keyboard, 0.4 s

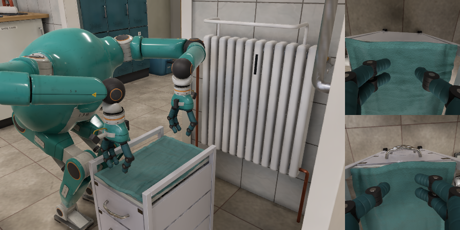R -172 493 764, -1 100 0, -76 -1 65, 35, tips 0 -27 145, 12 25 146, -12 26 146. L 28 496 996, 0 100 0, 76 0 -65, 35, tips 0 27 145, 12 -25 147, -12 -25 147. Camera 1076, -1 40 92, 100 2 0

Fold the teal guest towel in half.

R> d8 f53 w4 L> d4 f51 w3
